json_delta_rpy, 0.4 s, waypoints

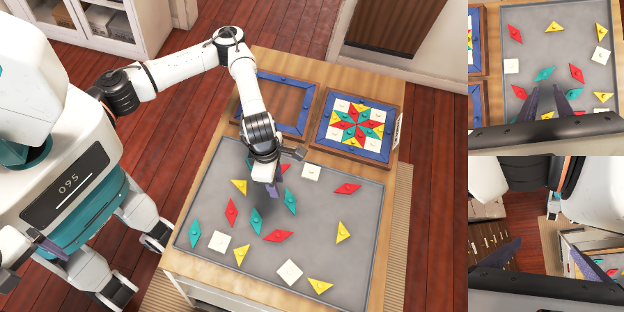R 213 -181 226, 0 0 -100, 0 100 0, 128. L 473 332 88, 24 9 -97, 33 -94 0, 36. Base. Camera 599 -67 936, -28 42 -86, 83 56 1

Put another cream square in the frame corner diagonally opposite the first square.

{"right": {"position": {"x": 0.0, "y": -0.3, "z": -0.1}, "rotation": {"roll": 0.1, "pitch": 0.1, "yaw": 0.0}}, "left": {"position": {"x": 98.5, "y": -106.3, "z": -8.9}, "rotation": {"roll": 0.3, "pitch": -0.3, "yaw": 0.5}}}
